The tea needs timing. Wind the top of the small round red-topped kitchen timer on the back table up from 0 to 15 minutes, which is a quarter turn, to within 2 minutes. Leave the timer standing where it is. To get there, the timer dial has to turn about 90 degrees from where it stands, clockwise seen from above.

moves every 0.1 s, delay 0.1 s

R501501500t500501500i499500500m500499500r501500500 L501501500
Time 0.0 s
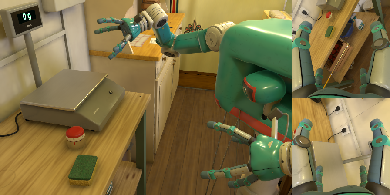C530 R461561461417527451446483582126t500427623i572500623m500572623r428500623e527594539 L538593351433547558566500575126t500573623i573500623m500427623r427500623e618624308

R498501496501500498500t500509500i491500500m500491500r509500500
R494502489504500494500t500512500i488500500m500488500r512500500
R489504480507500490500t500511499i489500499m500489499r511500499 L500501500
R486508473508500488500t500508499i490500499m500490499r510500499
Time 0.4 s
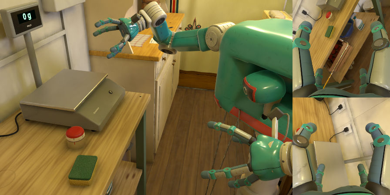C530 R458562456420536452444483581108t500439623i561500623m500561623r439500623e520585538 L538593351433547558566500575126t500573623i573500623m500427623r427500623e618624308

R484513470509501486500t500506500i489500500m500489500r511500500
R482517470510501485500t500505500i495500500m500495500r505500500e465460475
R482523470510501485500t500505500i495500500m500495500r505500500e464481466
R482530468510500485500t500503500i499500500m500499500r501500500e464500459
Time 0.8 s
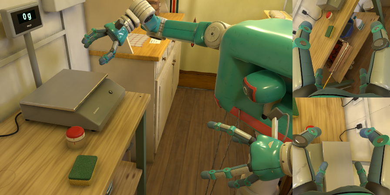C530 R450570443429559461442484580093t500446623i552500623m500552623r448500623e505570528 L538593351433547558566500576126t500573623i573500623m500427623r427500623e618624308

R483537468510500484500t500505501i483500499m500483499r517500499
R484541469510500485500t500500501i498500500m500498500r502500500
R486545473510500486500t500506500i491500500m500491500r509500500
R488547477509500487500t500501499i506500500m500506500r494500500
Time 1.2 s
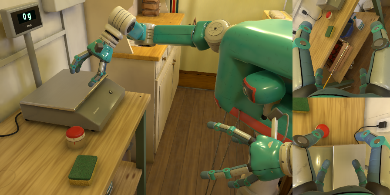C530 R443590429447580473439486578079t500451624i544500623m500544623r456500623e494575509 L538593351433547558566500576126t500573623i573500623m500427623r427500623e617624308

R490548481508500488500
R492547485508501489500
R495541489506501491500t500499500
R497533493504500493500
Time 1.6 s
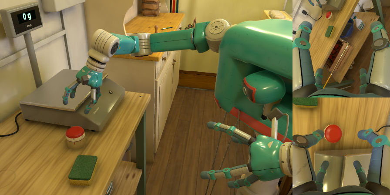C530 R440609423460590482437487577085t500450623i549500623m500549623r451500623e490581497 L538593351433547558566500575126t500573623i573500623m500427623r427500623e617624308

R498522496503500496500
R500510499501500498500
R501502500
hold
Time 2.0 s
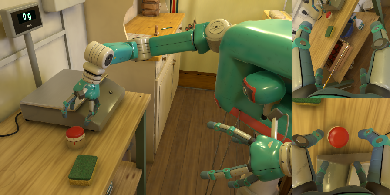C530 R439613422463591484437488577086t500450623i549500623m500549623r451500623e490582495 L538593351434547558566500575126t500573623i573500623m500427623r427500623e617624308

hold
hold
hold
hold
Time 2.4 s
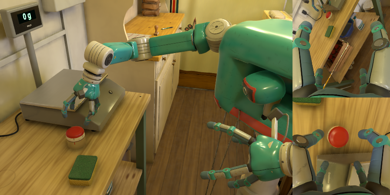C530 R439613422463591484437488577086t500450623i549500623m500549623r451500623e490582495 L538593351434547558566500575126t500573623i573500623m500427623r427500623e617624308

hold
R497509499503500493500
R493518497507500486500
R491523494508500483500
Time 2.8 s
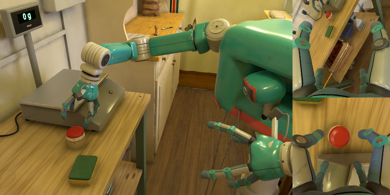C530 R438616422472595488436491576086t500450623i549500623m500549623r451500623e488582489 L538593351433547558566500575126t500573623i573500623m500427623r427500623e617624308

R491523494508500483500t500501500i499500500m500499500r501500500
R492523496508500484500t500508500i490500500m500490500r510500500
R493522496507500485500t500504500i496500500m500496500r504500500
R496518498504500490500t500501500i499500500m500499500r501500500
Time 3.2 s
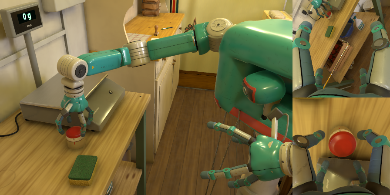C530 R435627419499600500434500575076t500455623i544500623m500544623r456500623e487581472 L538593351433547558566500575126t500573623i573500623m500427623r427500623e617624308

R499513500t500510499i486500498m500486498r514500498
R500507502t500502500i499500500m500499500r501500500
hold
Ri506500501
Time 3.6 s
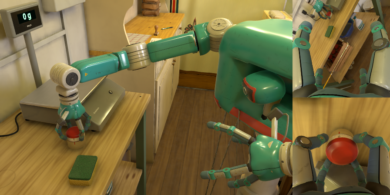C530 R435630420500600500434500575071t500457623i542500623m500541623r459500623e487581470 L538593351434547558566500575126t500573623i573500623m500427623r427500623e617624308

R501501500t500505500i495500500m500495500r505500500
Rt500512500i488500500m500488500r512500500
Rt500512500i488500500m500488500r512500500
Rt500503499i495500499m500495499r505500499
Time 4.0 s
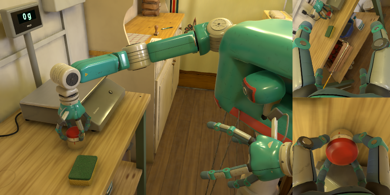C530 R435630420500600500434500575058t500465623i537500624m500536624r465500623e487581470 L538593351434547558566500575126t500573623i573500623m500427623r427500623e617624308

Rt500512496i480500493m500480493r519500494
Rt500523491i466500484m500466484r533500485
Rt500527488i461500480m500461480r538500480
Ri462500481m500462481r537500481
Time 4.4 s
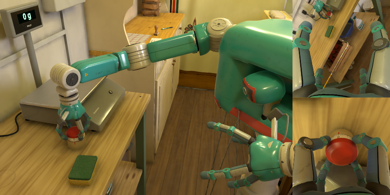C530 R435630420500600500434500575055t500466622i535500623m500535622r466500622e487581470 L538593351434547558566500575126t500573623i573500623m500427623r427500623e617624308

Rt500526489
hold
hold
R501504500
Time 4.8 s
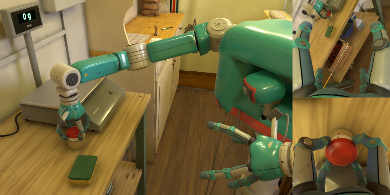C530 R435630420500600500434500575055t500466622i535500623m500535622r466500622e487581470 L538593351434547558566500575126t500573623i573500623m500427623r427500623e617624308

R501509501
R501511501
R501513501501502500500
R500513501501509500500
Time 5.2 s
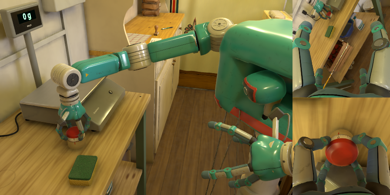C530 R435630420499600500435500576055t500466622i535500622m500535622r467500622e487582470 L538593351433547558566500575126t500573623i573500623m500427623r427500623e618624308

R500513501500517499500
R500513501500526499500e503510497
R501513501501532500500
R501513501501535500500
